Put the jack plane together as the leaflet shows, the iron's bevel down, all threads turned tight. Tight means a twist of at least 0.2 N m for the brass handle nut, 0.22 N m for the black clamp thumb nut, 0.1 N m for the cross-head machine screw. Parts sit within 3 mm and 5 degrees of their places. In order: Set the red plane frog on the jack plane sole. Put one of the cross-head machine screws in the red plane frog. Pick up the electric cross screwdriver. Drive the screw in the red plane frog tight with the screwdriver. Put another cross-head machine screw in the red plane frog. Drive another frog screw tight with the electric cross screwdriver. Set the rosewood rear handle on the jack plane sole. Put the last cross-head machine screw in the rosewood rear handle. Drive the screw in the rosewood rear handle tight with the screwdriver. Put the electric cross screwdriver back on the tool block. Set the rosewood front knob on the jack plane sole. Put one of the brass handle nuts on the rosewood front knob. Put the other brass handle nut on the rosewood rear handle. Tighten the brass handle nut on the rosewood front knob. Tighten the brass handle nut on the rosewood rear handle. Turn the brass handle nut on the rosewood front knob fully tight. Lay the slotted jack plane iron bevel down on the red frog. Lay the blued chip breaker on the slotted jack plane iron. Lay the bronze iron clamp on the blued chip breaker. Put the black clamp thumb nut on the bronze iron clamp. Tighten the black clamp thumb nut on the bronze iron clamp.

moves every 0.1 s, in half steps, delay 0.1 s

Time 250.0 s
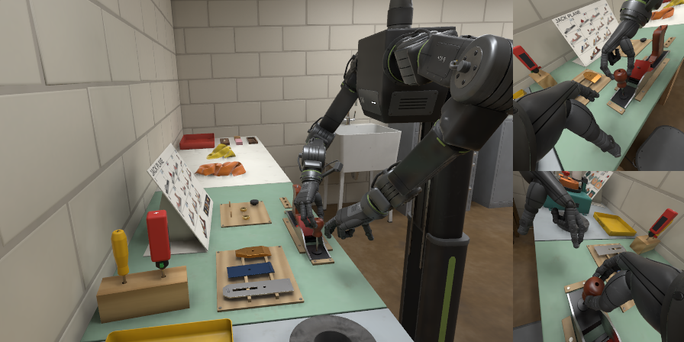C516 R539604472526594479434502425030t513517604i520559605m505560605r491536547l482535543e560562573 L555601444512593536595500469081t512511603i520412605m505411605r492466555l482468550e584506372

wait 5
R503504502
R503512502
R503526502
R503536502e501502496
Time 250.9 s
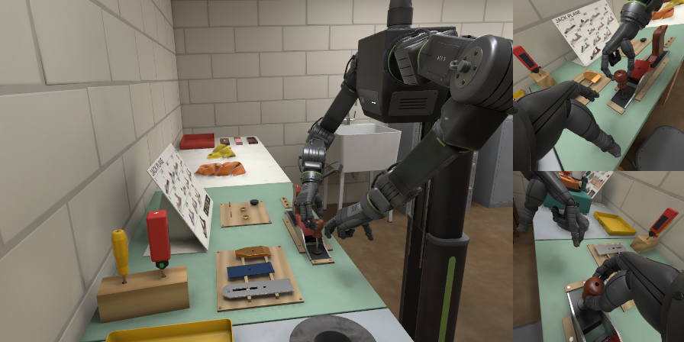C516 R539606472526594479434502425030t513517604i520559605m505560605r491536547l482535543e560563573 L555601444512593536595500469081t512511603i520412605m505411605r492466555l482468550e584506372

R503544502
R502546504502500501500
R501542503
R503534502
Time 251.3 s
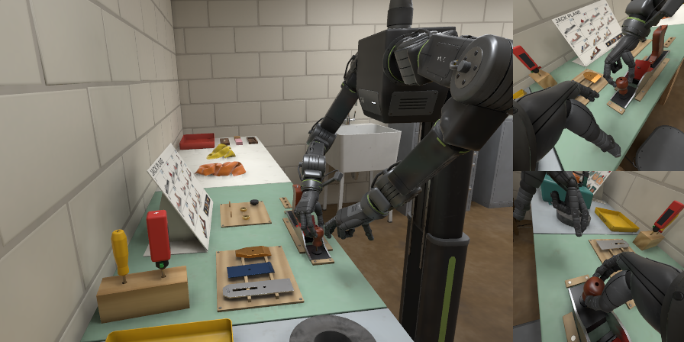C516 R539613473526594480434502425030t513517604i520559605m505560605r491536547l482535543e561563572 L555601444512593536595500469081t512511603i520412605m505411605r492466555l482468550e584506372

R503524502
R502516501500500500500
hold
hold
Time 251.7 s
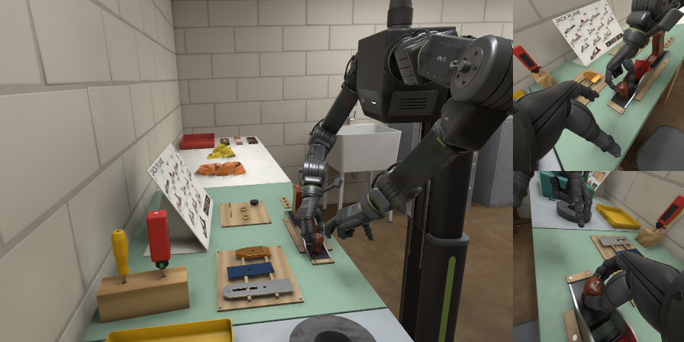C516 R539617472526594480434502425030t513517604i520559605m505560605r491536547l482535543e562564571 L555601444512593536595500469081t512511603i520412605m505411605r492466555l482468550e584506372

hold
hold
Rt500505500i500498500m500499500
R502498504t500501500i500500501m500499500
Rt500499500i500501500m500501500
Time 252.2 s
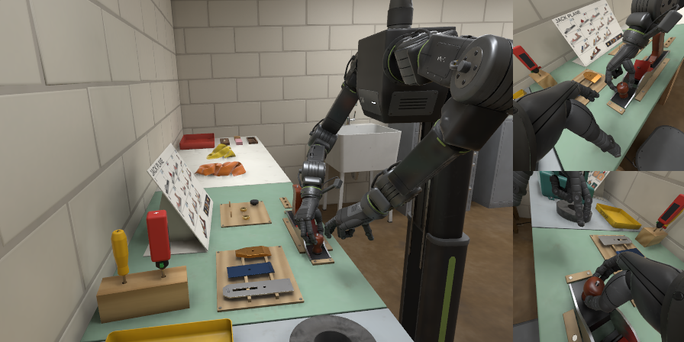C516 R539617472526594480434502425031t513516605i520560605m505560605r491536547l482535543e562564571 L555601444512593536595500469081t512511603i520412605m505411605r492466555l482468550e584506372

R502496504t500498500i500501500m500502500
R502490501t500498500i500502500m500503500
R502480501t500497500i500503500m500503500
R502462501t500493500i500509500m500508500r500499503l500499502
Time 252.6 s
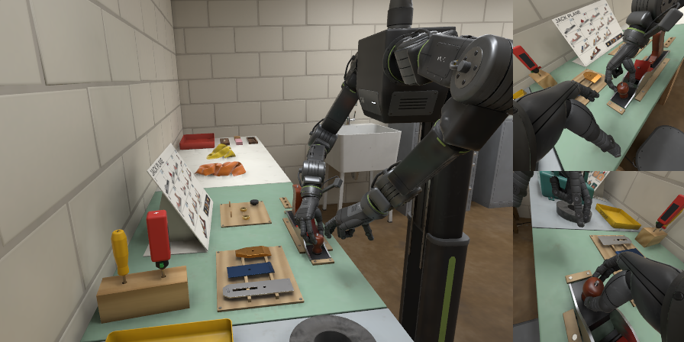C516 R539616473526594480434502425036t513514604i520562606m505563605r491536547l482535543e562564572 L555601444512593536595500469081t512511603i520412605m505411605r492466555l482468550e584506372

R498446503
R482436512500504500500r500499506l501498505
R461434522499508502500i500503500r500499504l500499502
R433438537501512503500r500500503
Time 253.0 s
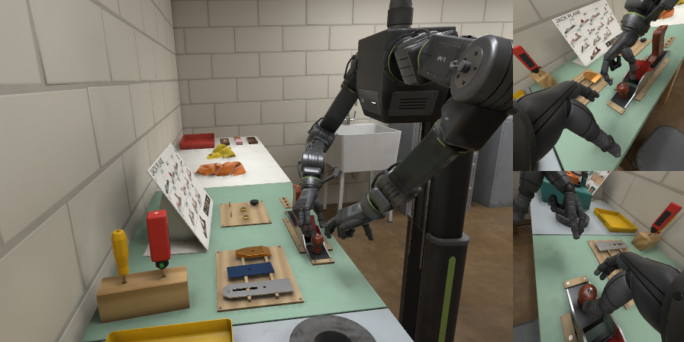C516 R537607474526595480433502426049t512508604i520570605m505570605r491534552l482533547e559562574 L555601444512593536595500469081t512511603i520412605m505411605r492466555l482468550e584506372

R414446550499516504500r500500502l500500501
R403456567499518504500
R401468580499518504500r500500502
R408480595501516503500l501500501
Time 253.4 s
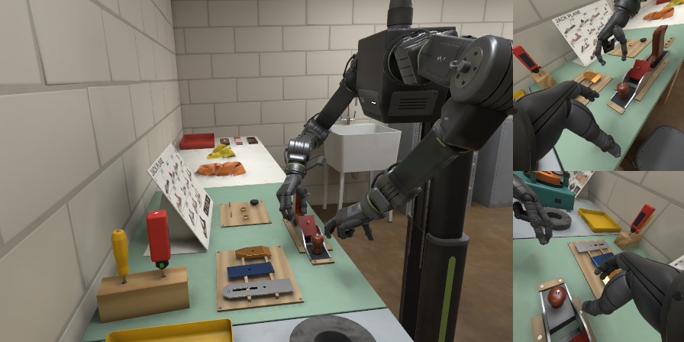C516 R522599483522595477427501432050t512508604i520571605m505570605r491534554l482533548e555557580 L555601444512593536595500469081t512511603i520412605m505411605r492466555l482468550e584506372

R417490606501516503500t500503500i500498500m500497500r500499501l501500502e491456569
R423496615501514503500t500505500i500495500m500495500
R428504618502514501500t500505500
R430512619505514503500t500501500i500499500m500499500
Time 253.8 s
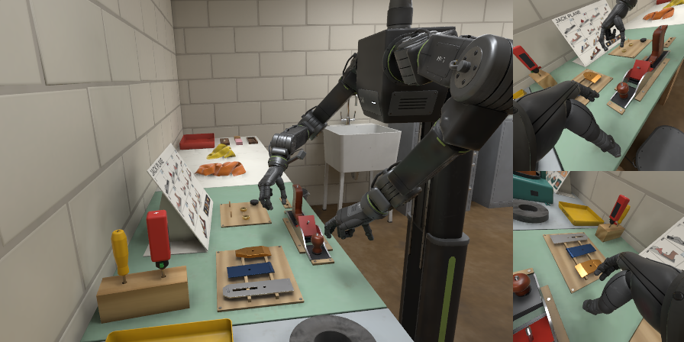C516 R509599500519595476421500438042t513511604i520567606m505566605r491533555l482533550e555550591 L555601444512593536595500469081t512511603i520412605m505411605r492466555l482468550e584506372

R432522616508512506500t501510499i500496499m500495499r500500499
R434532613515510510500t500501500i500498500m500499500r501500500
R437542609520508514500t500507499i500496499m500496499
R438552608523508516500t499497500i500500501m501501500r500500501
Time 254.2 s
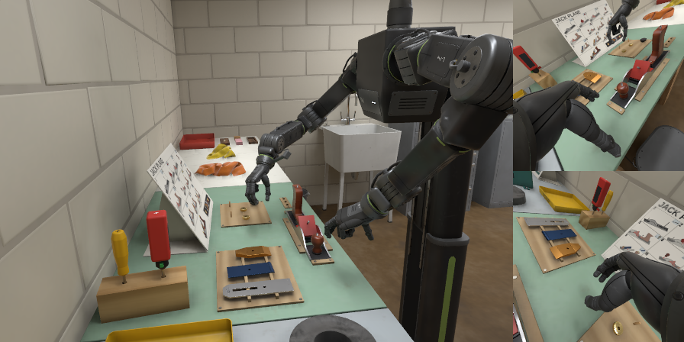C516 R498603518514597481418500443035t513516604i520564605m505563605r492533555l482533550e556546598 L555601444512593536595500469081t512511603i520412605m505411605r492466555l482468550e584506372

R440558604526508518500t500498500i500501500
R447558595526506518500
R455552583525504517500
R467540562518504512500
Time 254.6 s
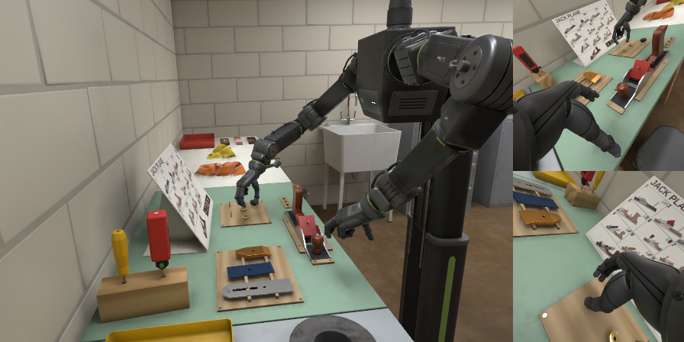C516 R488612534504600494416500446037t513514604i520565605m506564605r492533556l482533550e556545599 L555601444512593536595500469081t512511603i520412605m505411605r492466555l482468550e584506372

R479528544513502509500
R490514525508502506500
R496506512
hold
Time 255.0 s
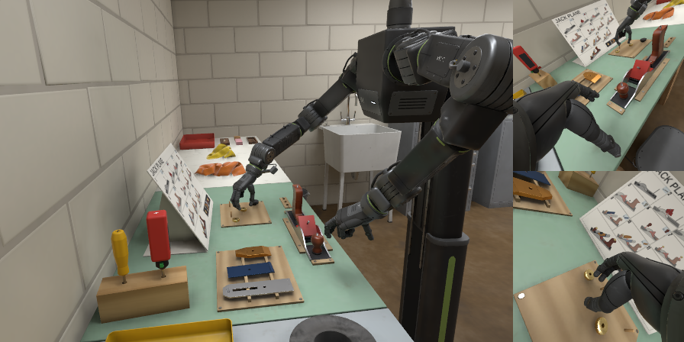C516 R485616539500600500415500447038t513514604i520565605m506564605r492533556l482533550e557546599 L555601444512593536595500469081t512511603i520412605m505411605r492466555l482468550e584506372

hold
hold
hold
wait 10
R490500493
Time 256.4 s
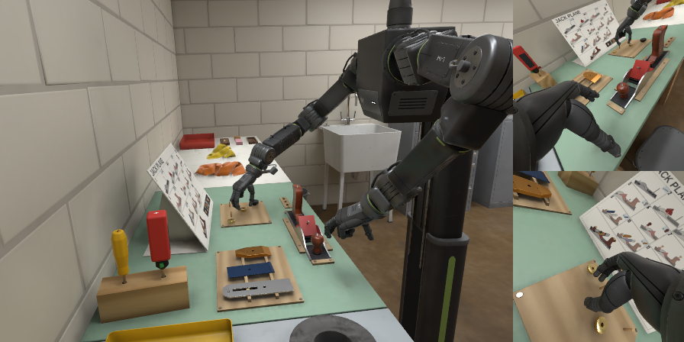C516 R485616539500600500415500447038t513514604i520565605m506564605r492533556l482533550e557546599 L555601444512593536595500469081t512511603i520412605m505411605r492466555l482468550e584506372

R476500486
R453500473
R436502466
R437500464
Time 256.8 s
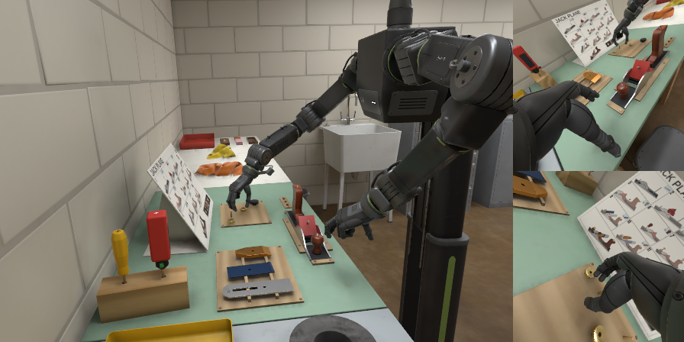C516 R479616536500600500415500447038t513514604i520565605m506564605r492533556l482533550e552546594 L555601444512593536595500469081t512511603i520412605m505411605r492466555l482468550e584506372

R449500472
R470498484
R486498493499500502500
hold
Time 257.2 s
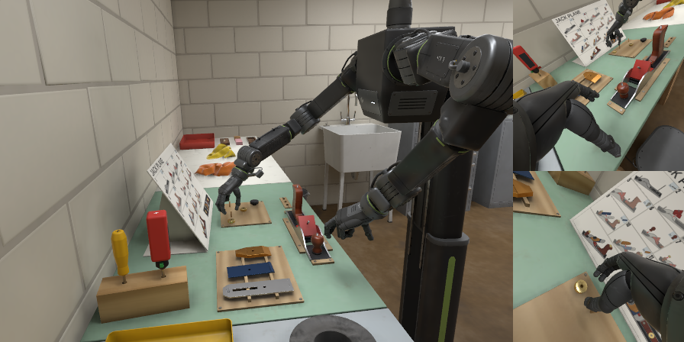C516 R472617532500600500415500447038t513514604i520565605m506564605r492533556l482533550e547546587 L555601444512593536595500469081t512511603i520412605m505411605r492466555l482468550e584506372

hold
hold
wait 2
R505508496
R507518493
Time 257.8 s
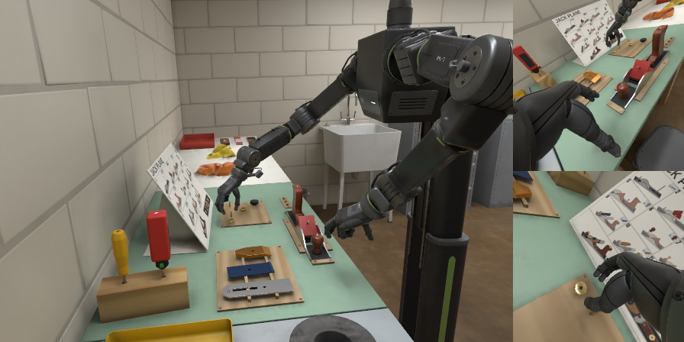C516 R472617532500600500415500447038t513514604i520565605m506564605r492533556l482533550e547546587 L555601444512593536595500469081t512511603i520412605m505411605r492466555l482468550e584506372

R511528488
R511534488
R510534490e496508481
R508530496
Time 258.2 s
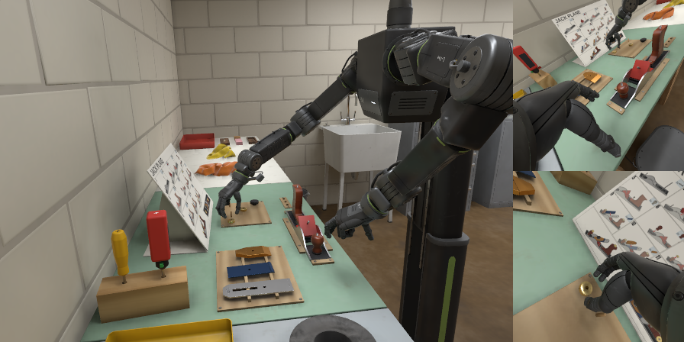C516 R473621530500600500415500447038t513514604i520565605m506564605r492533556l482533550e547548584 L555601444512593536595500469081t512511603i520412605m505411605r492466555l482468550e584506372

R504522501
R502514501
R502508501
hold
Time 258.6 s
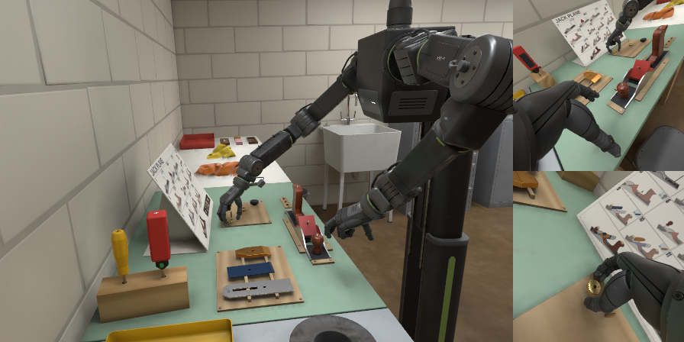C516 R474625530500600500415500447038t513514604i520565605m506564605r492533556l482533550e547549583 L555601444512593536595500469081t512511603i520412605m505411605r492466555l482468550e584506372

hold
hold
Rt500505500i500495500m500496500
hold
Rm500495500
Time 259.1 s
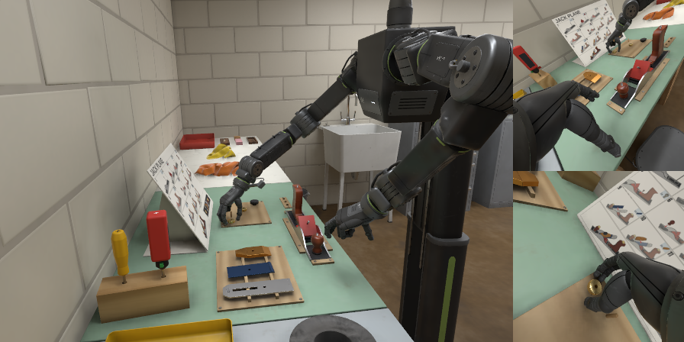C516 R474625530500600500415500447034t513516604i520563605m506562605r492533556l482533550e547549583 L555601444512593536595500469081t512511603i520412605m505411605r492466555l482468550e584506372

Rt500504500i500495500m500495500
Rt500503500m500496500
Rt500503500i500496500m500496500
Rt500503500i500495500m500495500
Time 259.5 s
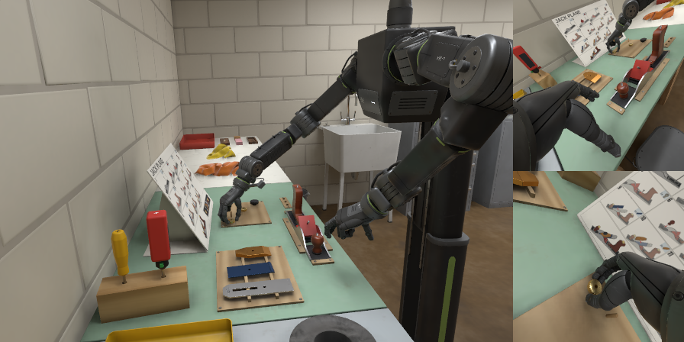C516 R474625530500600500415500447024t513521604i520557605m506557605r492533556l482533550e547549583 L555601444512593536595500469081t512511603i520412605m505411605r492466555l482468550e584506372

Rt500504500
Rt500499500i500497500m500501500
Rt500505499i499499499m499499499r500500499
Rt501510497i499497498m499496498r500500498l500500498
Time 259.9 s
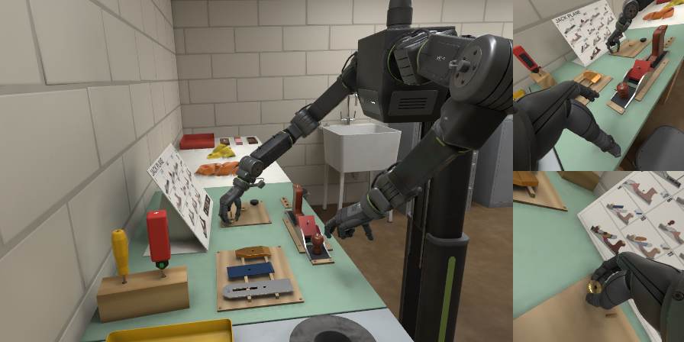C516 R474625530500600500415500447022t513520605i520555606m506555605r492533556l482533550e547549583 L555601444512593536595500469081t512511603i520412605m505411605r492466555l482468550e584506372

Rt501513497i499496499m499494498r500500497
Rt501509498m500496499
Rt500508498m500496499r500500498l501500498
Rr500500498
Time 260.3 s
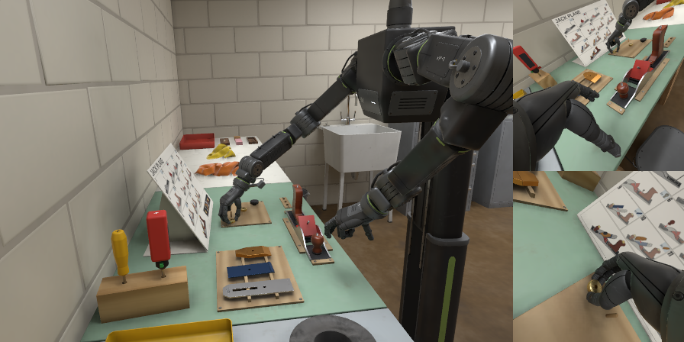C516 R474625530500600500415500447019t513523604i520555605m505555605r492533553l482533548e547549583 L555601444512593536595500469081t512511603i520412605m505411605r492466555l482468550e584506372

Rt500508498i499495498m500495498r500500498l501500498
Rr500500498l500500498
Rt500509498r500500498
Rr500500498l500500498
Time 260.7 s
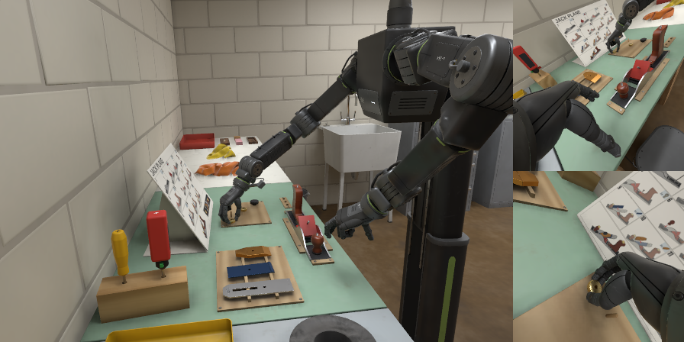C516 R474625530500600500415500447019t513523604i520555605m505554605r492533551l482533545e547549583 L555601444512593536595500469081t512511603i520412605m505411605r492466555l482468550e584506372

R502492501t500510498i500495499r500501498
R503482502l500501498
R508468498498500499500t500511497r500501499
R516454491498498499500m500495498r500501499
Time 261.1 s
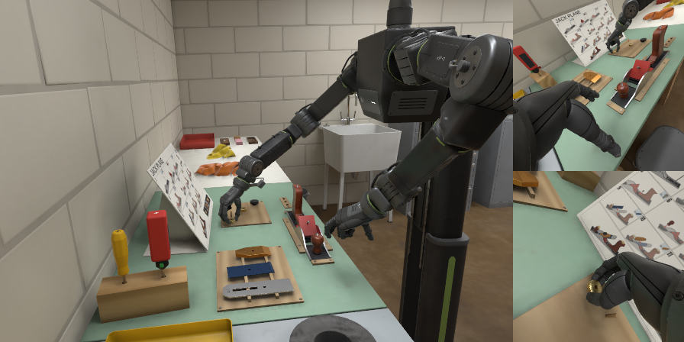C516 R474624530500600500415500447019t513523604i520555605m505554605r492534549l482534543e547548584 L555601444512593536595500469081t512511603i520412605m505411605r492466555l482468550e584506372

R538444477495492497500l500501499
R560438462493486493500i499494498m500494498
R585438447490480490500t500511497r499501499
R598436439488478489500
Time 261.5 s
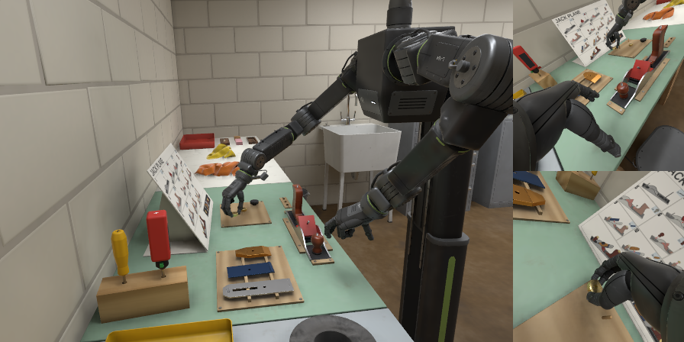C516 R479616526502600498418500443019t513523604i520554605m505555605r492535548l482535542e549547590 L555601444512593536595499469081t512511603i520412605m505411605r492466555l482468550e584506372

R606438434488476489500t500512497
R605438432488476489500
R606446427490476490500
R607452423491476492500
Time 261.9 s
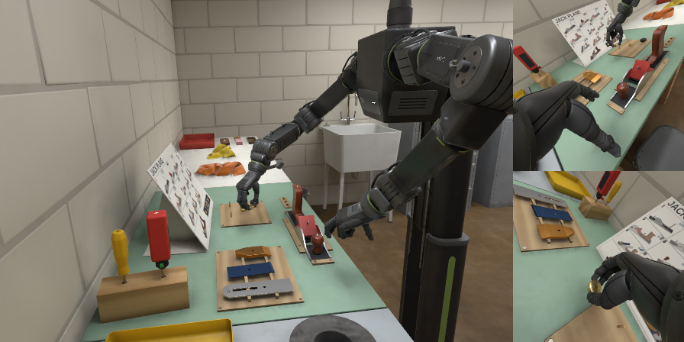C516 R495606515508599492425500434019t512523604i520554605m505555605r491535547l482535542e552546594 L555601444512593536595500469081t512511603i520412605m505411605r492466555l482468550e584506372

R606466417495474497500e502512487
R606476410497474501500e498520472
R603490403502474504500
R601498399504474508500
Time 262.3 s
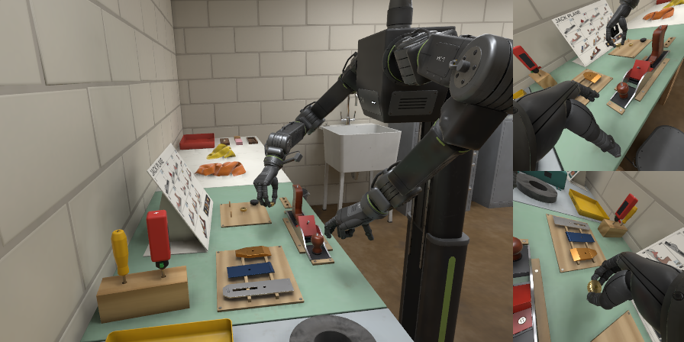C516 R512601502510599491435500424019t512523604i520554605m505555605r491535547l482535542e553549591 L555601444512593536595500469081t512511603i520412605m505411605r492466555l482468550e584506372

R600504397508474510500
R600506397508472510500
R599506398508474510500
R593510404508476510500
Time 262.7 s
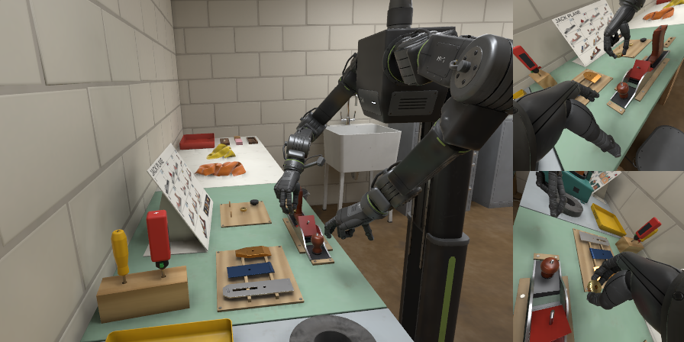C516 R527601485506600496447500415019t512523604i520554605m505555605r491535547l482535542e553556579 L555601444512593536595500469081t512511603i520412605m505411605r492466555l482468550e584506372

R577518424506480509500
R555528445503486507500
R532532471
R515528489
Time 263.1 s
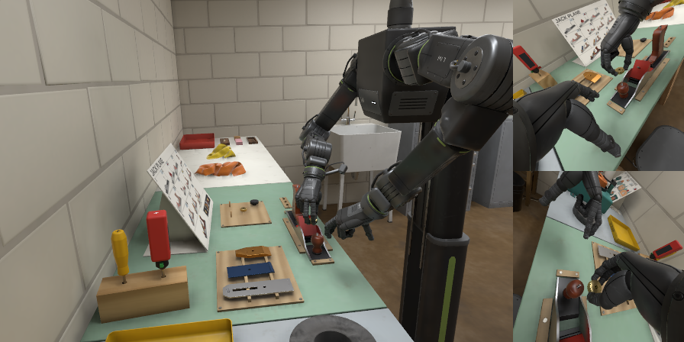C516 R539605473501600500456501410019t512523604i520554605m505555605r491535547l482535542e555560569 L555601444512593536595500469081t512511603i520412605m505411605r492466555l482468550e584506372

R507518497500498500500
hold
hold
hold
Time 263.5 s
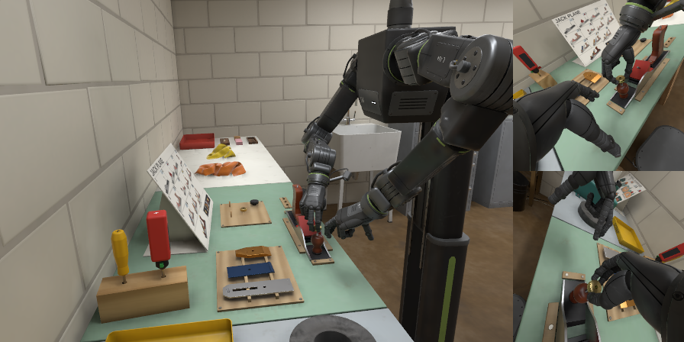C516 R540608472501600500457501410019t512523604i520554605m505555605r491535547l482535542e556561568 L555601444512593536595500469081t512511603i520412605m505411605r492466555l482468550e584506372

Rt502512497r500501500
hold
hold
hold
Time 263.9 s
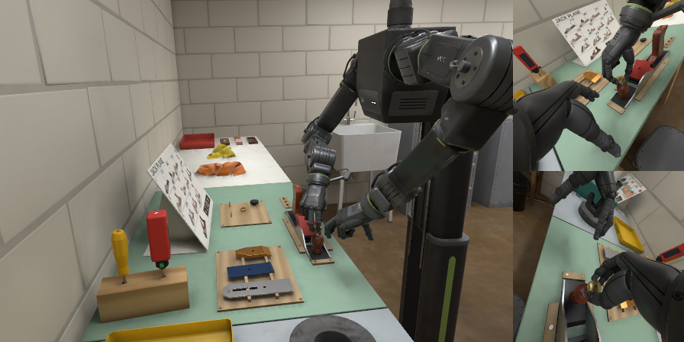C516 R540608472501600500457501410019t513523604i520554605m505554605r491536547l482535542e556561568 L555601444512593536595500469081t512511603i520412605m505411605r492466555l482468550e584506372

hold
R502498504
hold
hold
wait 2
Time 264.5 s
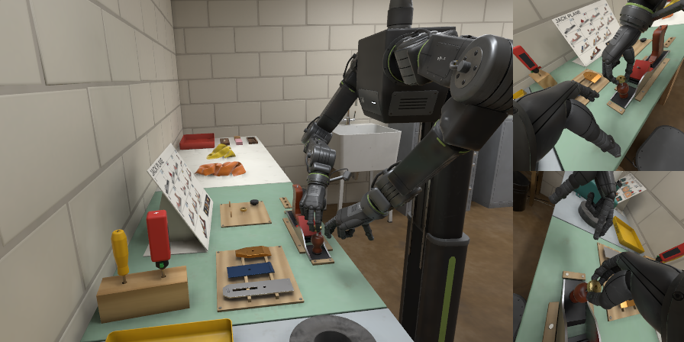C516 R540608472501600500457501410019t513523604i520554605m505554605r491536547l482535542e556561568 L555601444512593536595500469081t512511603i520412605m505411605r492466555l482468550e584506372

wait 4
R502502501
R503504502502500501500
R503508502t500512497i498494499
R503510502
R503510502
